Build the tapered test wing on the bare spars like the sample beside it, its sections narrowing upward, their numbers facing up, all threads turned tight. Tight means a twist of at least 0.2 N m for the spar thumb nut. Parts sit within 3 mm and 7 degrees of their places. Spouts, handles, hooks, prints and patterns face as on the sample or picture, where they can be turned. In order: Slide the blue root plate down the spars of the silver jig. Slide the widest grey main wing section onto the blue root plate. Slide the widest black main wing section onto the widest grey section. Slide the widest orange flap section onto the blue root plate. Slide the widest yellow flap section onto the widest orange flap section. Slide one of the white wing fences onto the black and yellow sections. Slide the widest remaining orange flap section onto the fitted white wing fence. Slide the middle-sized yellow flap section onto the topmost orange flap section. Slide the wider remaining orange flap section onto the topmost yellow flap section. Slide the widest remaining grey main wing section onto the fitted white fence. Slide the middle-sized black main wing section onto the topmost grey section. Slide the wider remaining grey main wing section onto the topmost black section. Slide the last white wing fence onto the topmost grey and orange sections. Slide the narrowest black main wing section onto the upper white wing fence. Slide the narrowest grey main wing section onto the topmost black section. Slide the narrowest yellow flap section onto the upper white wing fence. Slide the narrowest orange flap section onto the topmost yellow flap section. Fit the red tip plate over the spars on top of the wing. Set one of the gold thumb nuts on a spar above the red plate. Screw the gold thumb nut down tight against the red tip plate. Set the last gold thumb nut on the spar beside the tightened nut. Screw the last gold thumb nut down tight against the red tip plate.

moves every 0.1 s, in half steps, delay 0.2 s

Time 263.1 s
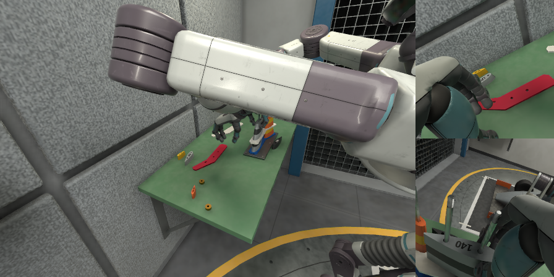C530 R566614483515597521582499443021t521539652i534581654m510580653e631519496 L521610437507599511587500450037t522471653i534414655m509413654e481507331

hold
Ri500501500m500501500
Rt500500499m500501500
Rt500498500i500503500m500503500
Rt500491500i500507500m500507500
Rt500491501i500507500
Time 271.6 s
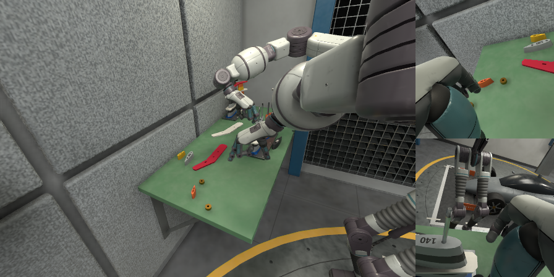C530 R550605477517598511556499417037t523519643i522599647m509554593e620519516 L537610397500599513600500498086t521514652i522370653m508446593e552507285

R490528558500564506500t500503495i500499497e565528543
R489526554500564506500t500502497e571540544
R493530553500566506500t500500499e575540543
R492526556502566508500e575516536
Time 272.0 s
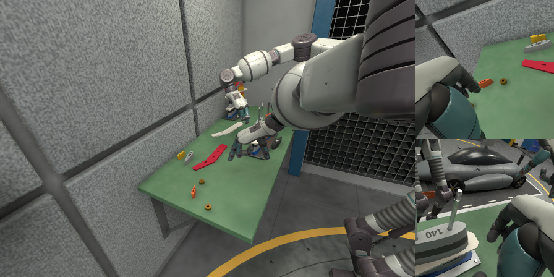C530 R548611490518598502511500401034t523521640i523596642m509554593e633527525 L537610397500599513600500498086t521514652i522370653m508446593e552507285

R493528553502564508500e572508531
R493526551502564508500e569508528
R493526551502564508500e571508525
R491526552504564507500e565500520
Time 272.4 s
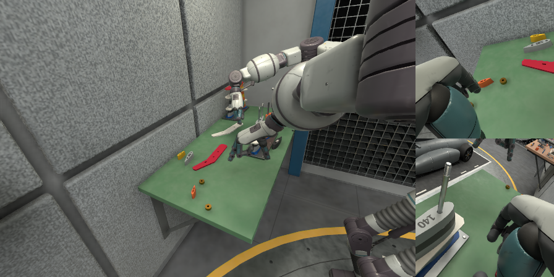C530 R546618501514599495463500407034t523521639i523596640m509554593e647532533 L537610397501599513600500498086t521514652i522370653m508446593e552507285

R493530553503564505500e556500517
R491526554505564505500e557498514
R491526552505566505500e555506513
R492528550505566505500e546512511
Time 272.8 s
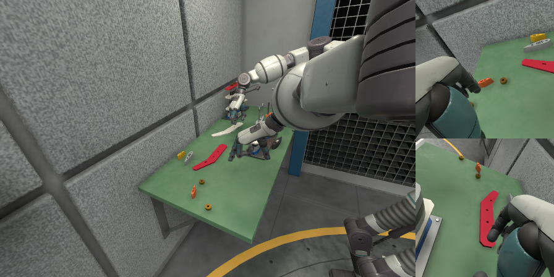C530 R544624513508599492424501435034t523521639i523596640m509554593e660533537 L537610397500599513600500498086t521514652i522370653m508446593e552507285

R490526550507562504500e531504507
R491526546507556504500e515488502
R491522544507554504500e502482500
R490522542507552502500e502492500
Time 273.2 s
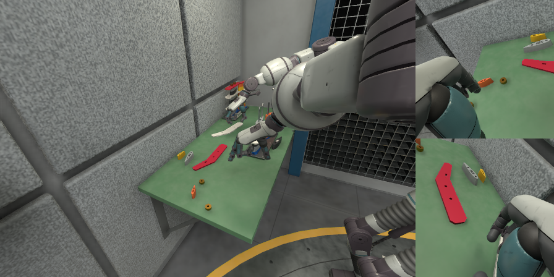C530 R542630524503600493402501478034t523521639i523596640m509554593e669534539 L537610397500599513600500498086t521514652i522370653m508446593e552507285

R490522542506550500500e498514500
R489528546506552500500e500536502
R487530555506560500500e492538500
R486532557506560500500
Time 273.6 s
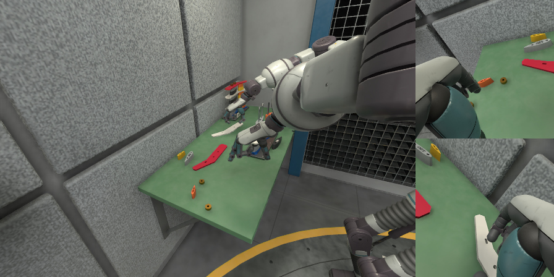C530 R540635534500600495401501517034t523521639i523596640m509554593e669534539 L537610397500599513600500498086t521514652i522370653m508446593e552507285

R485528553508554500500
R489524544508544498500
R490518534506534499500
R493512520504522499500
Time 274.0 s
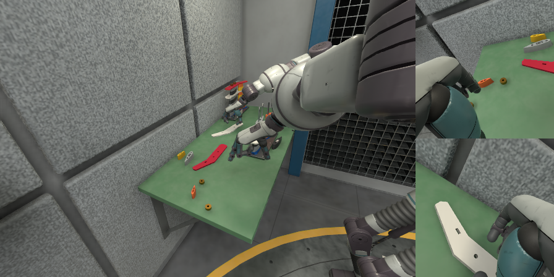C530 R538642547500600498417501556034t523521639i523596640m509554593e665540539 L537610397500599513600500498086t521514652i522370653m508446593e552507285

R495506512504512501500
hold
hold
R500500498
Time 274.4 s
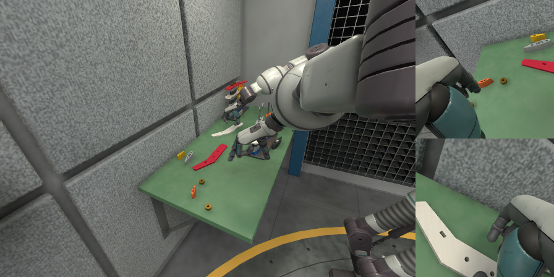C530 R536644551500600500426500567034t523521639i523596640m509554593e661542538 L537610397500599513600500498086t521514652i522370653m508446593e552507285

hold
R500502500
R495512497500500498500e489498497
R493524496e482500494
R493538496
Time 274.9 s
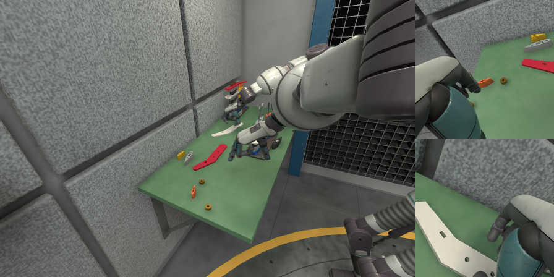C530 R536644551500600501426499567034t523521639i523596640m509554593e661542538 L537610397500599513600500498086t521514652i522370653m508446593e552507285

R495544497
R498534499
R500516500
hold
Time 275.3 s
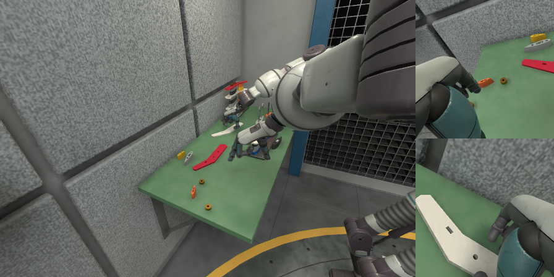C530 R535651550501600500426501567034t523521639i523596640m509554593e656544536 L537610397501599513600500498086t521514652i522370653m508446593e552507285

R502500500
hold
R500502500498500500500
hold
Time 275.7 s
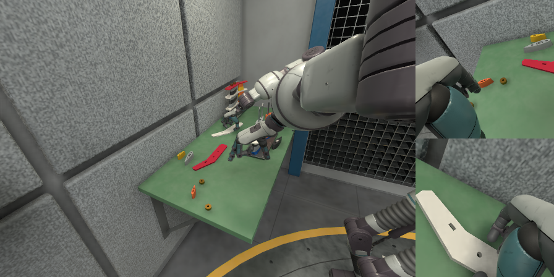C530 R535653550501600500426500567034t523521639i523596640m509554593e656546536 L537610397500599513600500498086t521514652i522370653m508446593e552507285

hold
hold
R500502502
R500506502
R500508500
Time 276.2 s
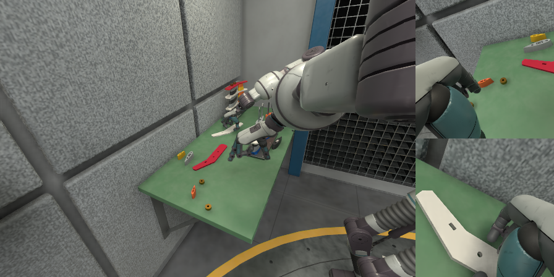C530 R535653550500600499426501567034t523521639i523596640m509554593e656546536 L537610397500599513600500498086t521514652i522370653m508446593e552507285

R500508500
R500508500
R500500500i500500501
hold
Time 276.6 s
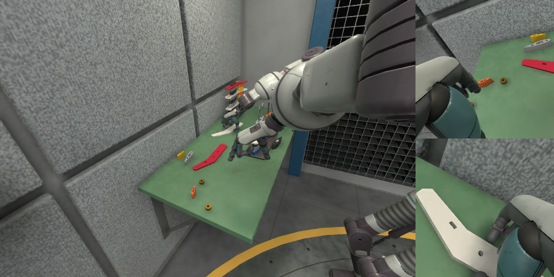C530 R535655550500600499426501567034t523521639i523596640m509554593e656546536 L537610397500599513600500498086t521514652i522370653m508446593e552507285

Ri500500501
hold
Ri500501500
hold
Rt500501498i500500499
R500500500502500501500t501504494i501496494
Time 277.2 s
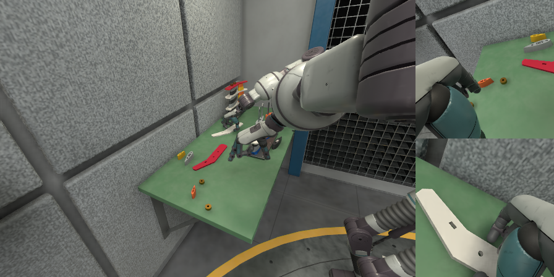C530 R535655550500600500426501567034t523520639i523596641m509554593e656546536 L537610397500599513600500498086t521514652i522370653m508446593e552507285

Rt501505494
R500500500i501496496
R500502500t500503499i500496499
Rt500502500i501495500
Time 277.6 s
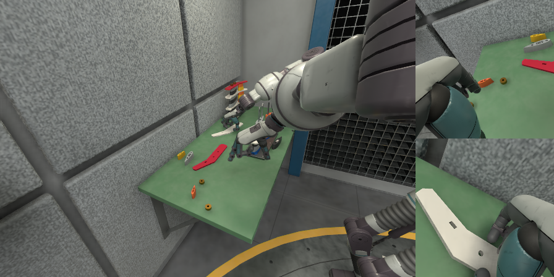C530 R535655550500600501426499567028t524524634i524592635m509554593e656547536 L537610397500599513600500498086t521514652i522370653m508446593e552507285

R500502500t500502500i501495500
R500502500t500503500i501495498m500500498
Rt501512498i502487495m500499496
Rt501521495i503480491
Rt502522494i504479491m500500496
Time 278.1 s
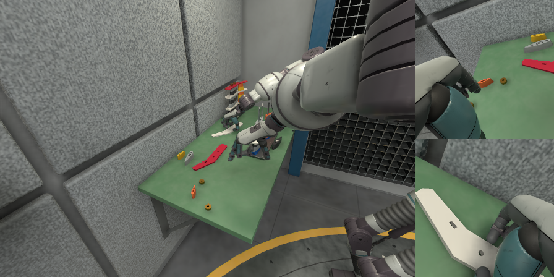C530 R535655550500600501426499567026t524525634i525590636m509554593e656547536 L537610397500599513600500498086t521514652i522370653m508446593e552507285

Rt502524491i504477490m500500496
Rm500500496
Rm500500496
Rm500500496
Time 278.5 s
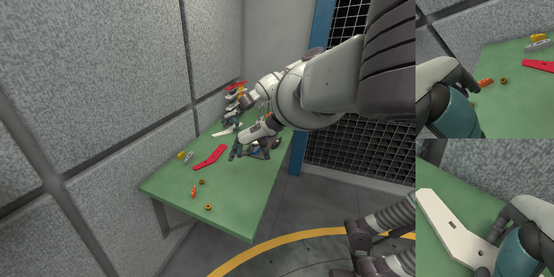C530 R535655550500600500426500567026t524525635i526589635m509554588e656547536 L537610397500599513600500498086t521514652i522370653m508446593e552507285

Lt501499500i500501500
R500492500m500500496 L502498510502502500500t501496501i500504501
R500476500 L504496524504504499500t500493502i499507502
R500448498500484500500 L511492549506512500500t500491501i500509501e492500527
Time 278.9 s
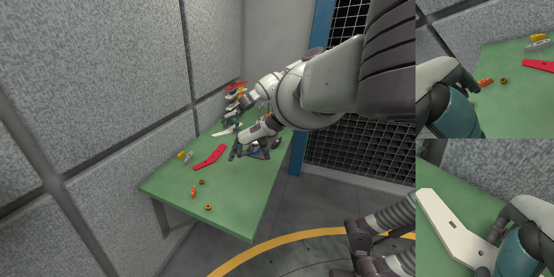C530 R535655550500600500426500567026t524525634i525590635m509554583e656547536 L537610397500599513600500498085t521514652i522371653m508446593e552507285

R502424493500464500500m500501498 L517486576512518499500t500489501i500510501e490502540
R503414489500450500500 L523482591516522498500t500489500i500511500e488508540
R505416486500446500500 L522482593518526497500t500490500i500510500e488514534
R502420483498444500500 L519484590518526497500t500490500i500511500e489514528
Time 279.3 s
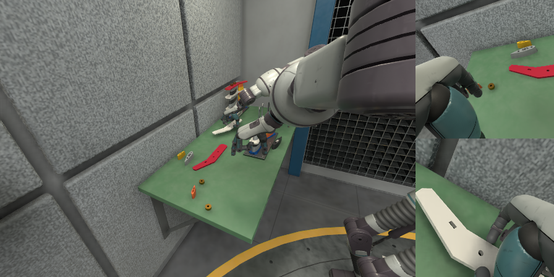C530 R535645549500600501418499558026t524525634i525589635m509554580e661543538 L540608408502598518599499490070t522504654i522382655m508446593e550507290

R502426483498444499500 L517486589517526496500t500490499i500511496e489516528
R502426485498446499500 L517484589517526496500t500490494i501511490e489516528
R502428483498446499500 L519482590517526496500t501490489i500504494e489520536
R502430483498444500500e509510502 L519484590517524494500t501495493i501503492e487520538
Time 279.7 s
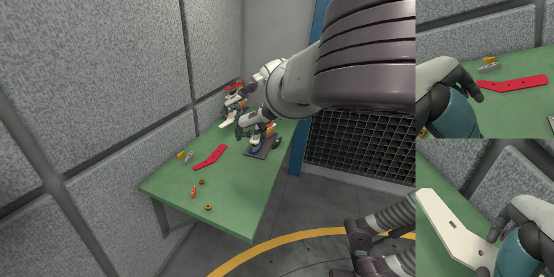C530 R536628546500600501402499520026t524525634i525589635m509555579e669537540 L544604428509596528596499471051t522491653i522395654m508446593e548509298

R506432482498442499500 L518488584517522494500t500501499e490520540
R508428482498438499500 L512488571513518495500t500499497e490516534
R504422476498434499500 L509488551509512496500t500496496i500501501e494510526
R508424473498432499500 L505494528t500499497i500500499e496506516
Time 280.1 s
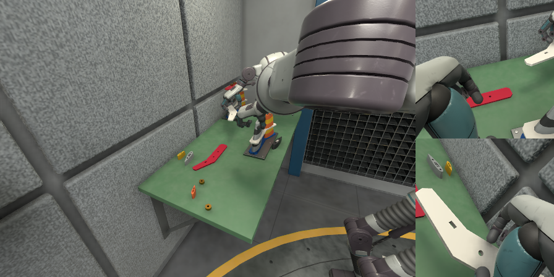C530 R537613543500600501402500479026t524525634i525589635m509555579e671537540 L549601447519591536589500454038t523483646i523403644m508446593e546512307

R512426468498432499500 L503500512504502499500t500500497i500500499e498506507
R516428465500432498500
R520432464500432498500
R523436459499432496500
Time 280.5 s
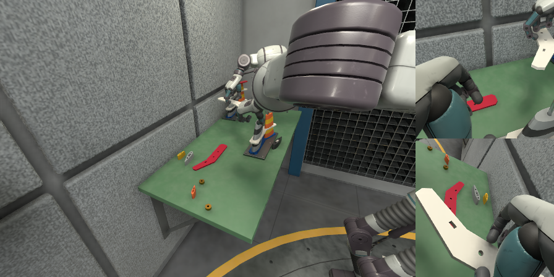C530 R539597537499600501424500435026t524525634i525589635m509555579e666536539 L551599455523589539586500449036t523481642i523403643m508446593e545513312

R529446453499434496500e460482488
R536454445499434496500e464478489
R541464442499432496500
R546474439499432496500
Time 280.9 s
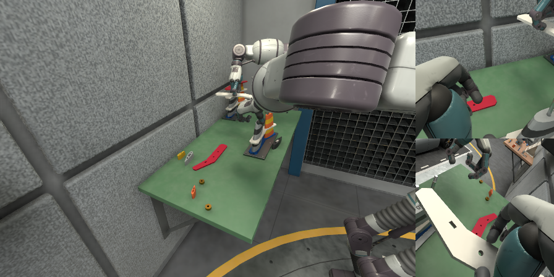C530 R544584529499600501464500407026t524525634i525589635m509555579e658533537 L551599455523589539586500449036t523481640i523403642m508446593e545514312

R550484438499432496500e486486493
R551488435499432496500e486478493
R553494435499432496500 L500498500
R557502432500434498500
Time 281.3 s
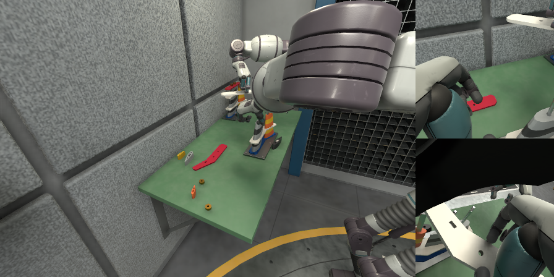C530 R554578516499600500513501401026t524525634i525589635m509555579e655530535 L551599455523589539586500449036t523481640i523403642m508446593e545514312

R557510434500436498500
R556516438501438496500e493500498
R552518443501446496500e493498498
R543516450499456496500e493500498
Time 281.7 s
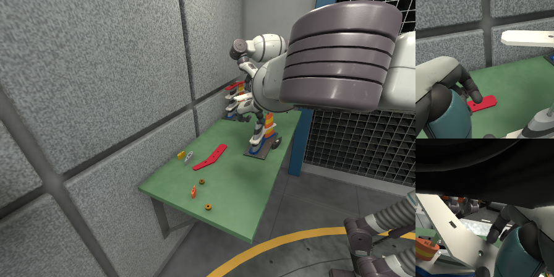C530 R566578502498600500558501419026t524525634i525589635m509555579e654530535 L551599455523589539586500449036t523481640i523403642m508446593e545513312

R534518462499466496500
R521518476500478498500
R511518487500486498500
R505510495
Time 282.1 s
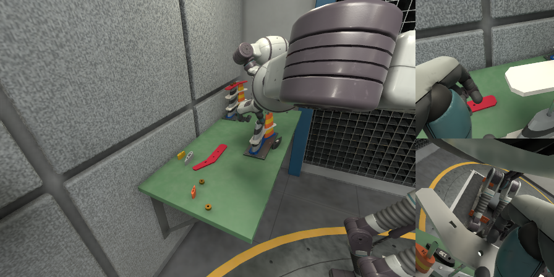C530 R575582492499600501582501443026t524525634i525589635m509555579e654530535 L551599455523589539586500449036t523481640i523403642m508446593e545513312

R502506500
R500502500
hold
hold
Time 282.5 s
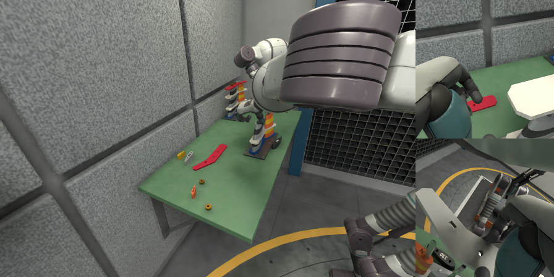C530 R577585490500600500586500448026t524525634i525589635m509555579e653531535 L551599455523589539586500449036t523481640i523403642m508446593e545513312

hold
R500500502500498500500
R497500505
R496502507
R494502508
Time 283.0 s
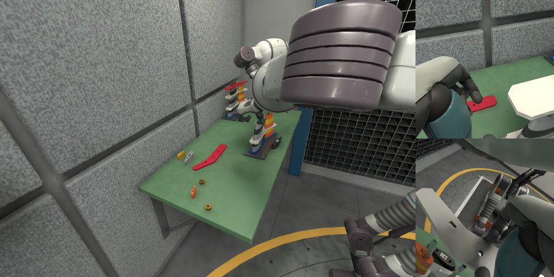C530 R577585490500600500586500449026t524525634i525589635m509555579e653531535 L551599455523589539586500449036t523481640i523403642m508446593e545513312

R496502507
R496500507
R496500509
R494500510
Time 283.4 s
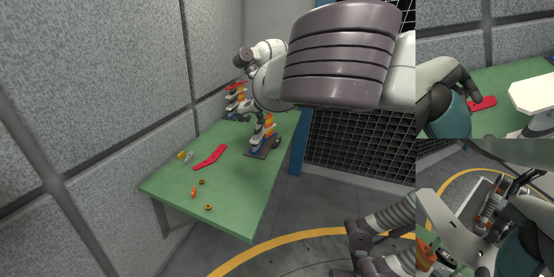C530 R576585492500600500586500449026t524525634i525589635m509555579e652531535 L551599455523589539586500449036t523481640i523403642m508446593e545513312

R494502508
R494502508500498502500
R496502507
R499506504
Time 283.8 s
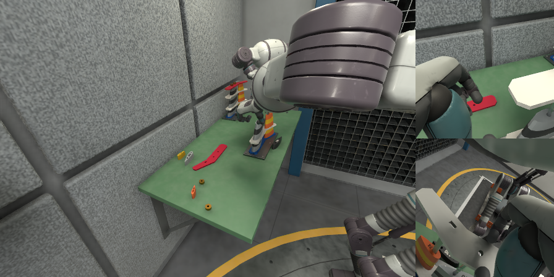C530 R574586494500600500586500449026t524525634i525589635m509555579e652532535 L551599455523589539586500449036t523481640i523403642m508446593e545513312

R502508500
R501510498i503477491m500501499
R500510500
R500510500e500496500
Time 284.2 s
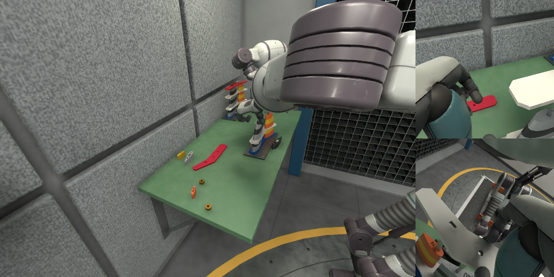C530 R574587494499600500586501450026t524525634i525589635m509555579e652532535 L551599455523589539586500449036t523481640i523403642m508446593e545513312

R500510500
R500510500
R500510500
R500510500
